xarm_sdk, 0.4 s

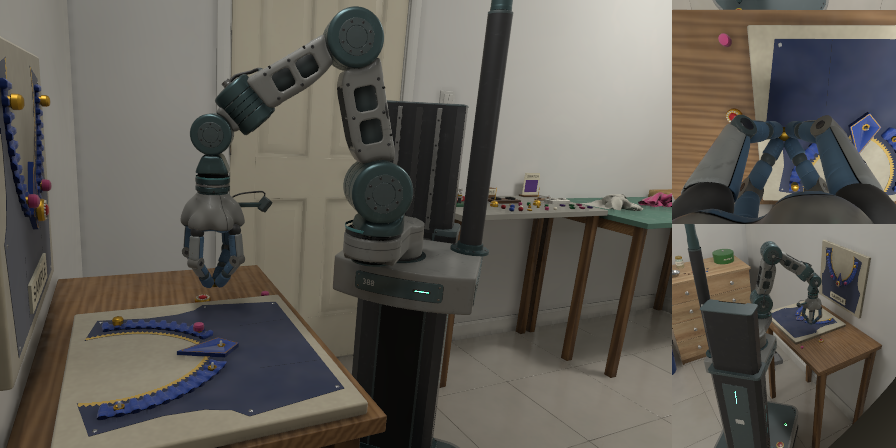R 364 -264 90, -1 0 -100, 100 -1 -1, 11, tips 0 -16 157, 16 0 158, 0 14 157, -14 0 157. Base. Camera 1093 221 400, -92 -32 -22, -34 94 6
arm.set_servo_cartesian([364.1, -264.2, 90.4, -179.4, -0.1, 89.2])
arm.set_gripper_position(56)
arm.move_thumb(0.0, -15.8, 156.8)
arm.move_index(15.9, 0.0, 157.5)
arm.move_middle(0.0, 13.8, 157.0)
arm.move_ring(-13.9, 0.0, 156.8)
base.move(0.0, 0.0, 0.0)

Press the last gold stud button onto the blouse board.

arm.set_servo_cartesian([476.4, -238.4, 89.5, -179.8, -0.2, 89.2])
arm.set_gripper_position(0)
arm.move_thumb(0.0, -11.1, 154.6)
arm.move_index(7.4, 0.0, 153.7)
arm.move_middle(0.0, 6.7, 153.6)
arm.move_ring(-7.8, 0.0, 153.7)
